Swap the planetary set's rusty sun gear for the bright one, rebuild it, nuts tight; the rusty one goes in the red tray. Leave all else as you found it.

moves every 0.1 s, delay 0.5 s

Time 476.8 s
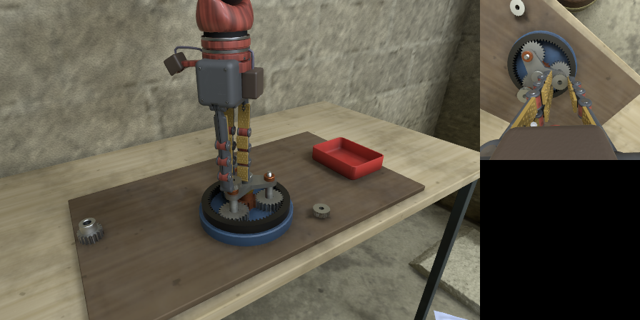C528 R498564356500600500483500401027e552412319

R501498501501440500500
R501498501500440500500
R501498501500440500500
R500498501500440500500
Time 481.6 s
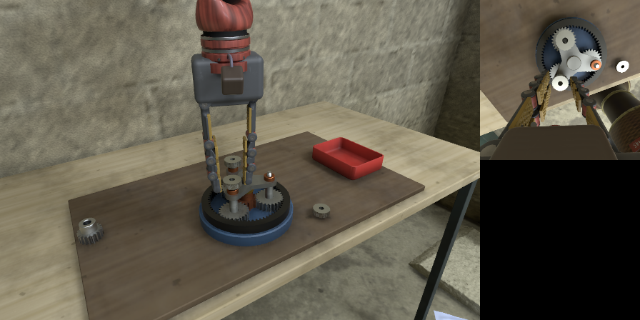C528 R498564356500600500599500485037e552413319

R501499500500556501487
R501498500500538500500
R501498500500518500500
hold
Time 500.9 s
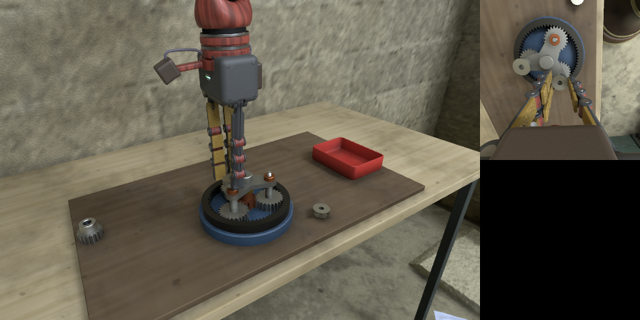C528 R498563356501600500544500410027e552412318

R500498501501477500500
R500498501501454500500
R500498501501440500500
R500498501500439500500
R500498501500439500500
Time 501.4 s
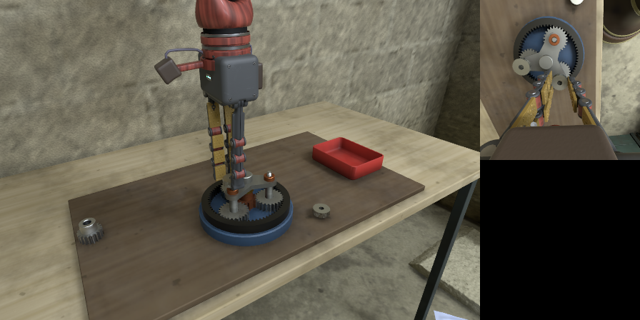C528 R498563356500600500545500411027e553412318

R500498501500439500500
R500498501501439501500
R500498500501439501500
R500498500501439500500
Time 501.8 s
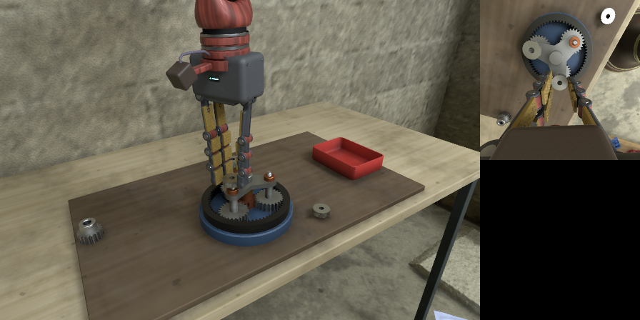C528 R498563356501600500591499460027e552412318

R500498500500439500500
R500498500500439500500
R500498500500439500500
R500498500501439500500
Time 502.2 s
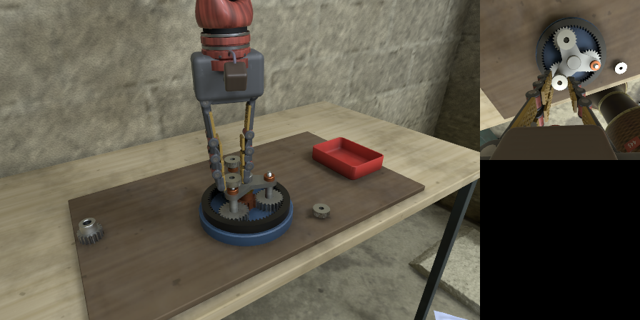C528 R498563356500600501592500540027e553412318

R500498500501439500500
R500498500501439500500
R501498500500440500500
R501498500500440500500
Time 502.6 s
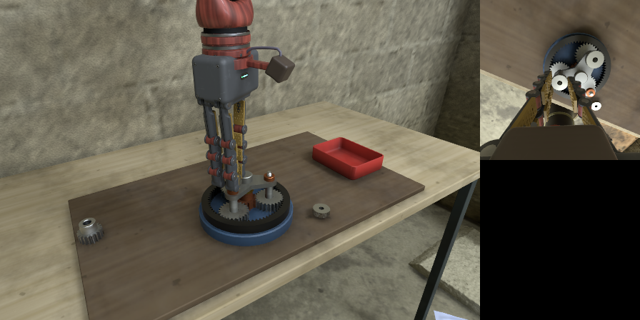C528 R498563356500600500532500595027e553412318

R501498500501440500500
R501498500501440500500
R501498500501440500500
R501498500500440500500
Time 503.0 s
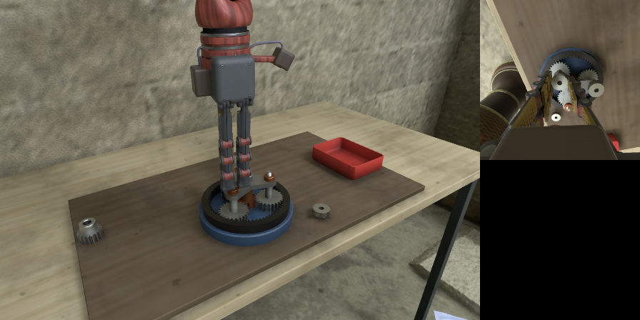C528 R498563356500600500451500587027e553412318

R501498500501440500500
R501497500501440500500
R501497500501443500500
R501497500500463500500
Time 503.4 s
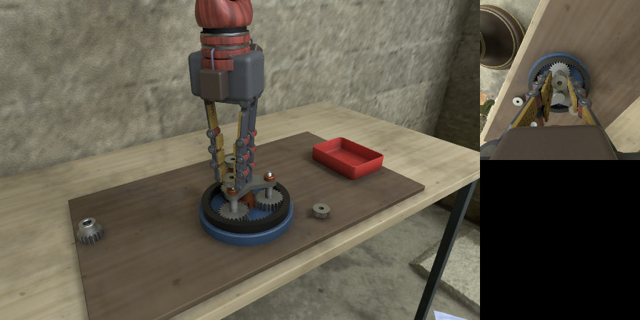C528 R498563356500600500403500523027e553412318

R501498500500485500500
hold
R501499500500500500500
hold
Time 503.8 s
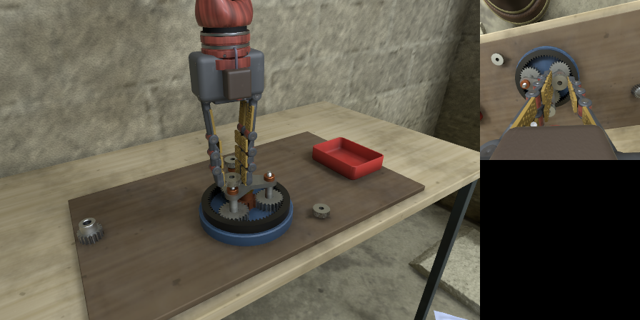C528 R498563356500600501417500444027e553412318

hold
R501491499500509500500
R499485496500519500500
R495485487500536501500
R492492478500549500500
R488500474500557500500
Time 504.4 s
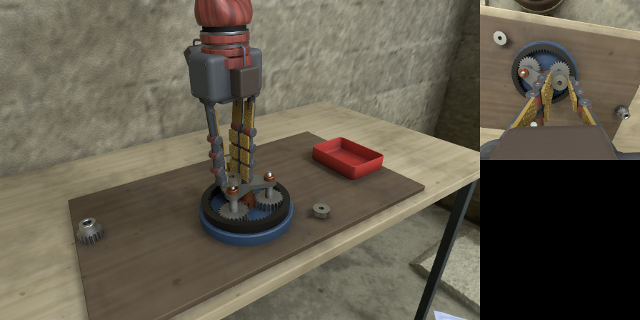C528 R498563356500600500425500434027e553412318

R487507474500559500500
R489514475499560501500
R491517478499560501500
R493520482499559501500
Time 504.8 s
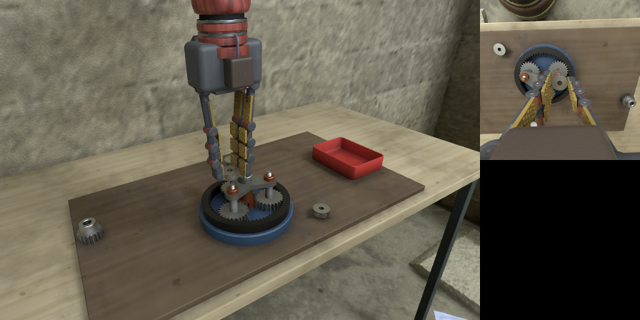C528 R496559351500600501404500472027e554409314

R494523484499559501500
R495526487499559501500
R496528490500560500500
R498528494500560500500
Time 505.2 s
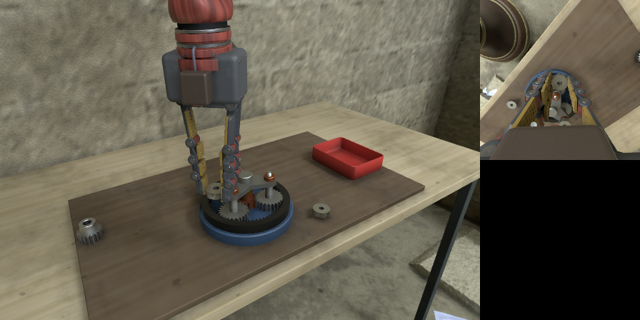C528 R491564342500600501414500551027e549412311

R499527496500557501500
R501522498500542501500
R502515499499526501515
R501507501500512501500
